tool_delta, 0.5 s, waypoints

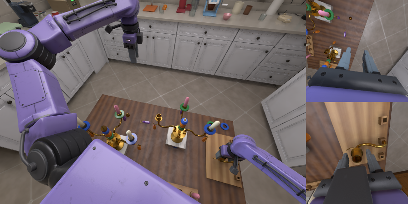R 392 710 130, 6 100 -2, 97 -7 -24, 51. L -91 340 513, 0 100 0, 13 0 99, 35. Base. Head 29 54. Camera 811, 0 81 58, 100 0 0

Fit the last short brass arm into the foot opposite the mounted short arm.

R500500505500500500460 L500500500 B500500500 E499500
